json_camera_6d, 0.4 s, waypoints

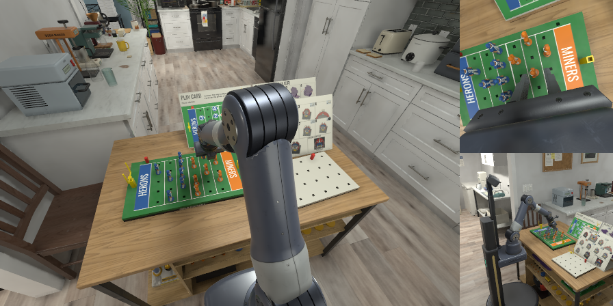R -91 10 818, -13 34 93, 96 -18 20, 34. Base. Head -14 44. Camera 726, 0 -72 -69
{"arm": {"position": [-0.091, 0.010, 0.818], "rotation": [-0.239, -0.922, 0.306, 0.963, -0.185, 0.198], "gripper": 0.034}, "base": [0.000, 0.000, 0.000], "head": [-0.252, 0.761]}

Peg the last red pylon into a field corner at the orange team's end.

{"arm": {"position": [0.052, -0.010, 0.840], "rotation": [-0.256, -0.906, 0.336, 0.960, -0.196, 0.203], "gripper": 0.034}, "base": [0.000, 0.000, 0.000], "head": [-0.252, 0.761]}
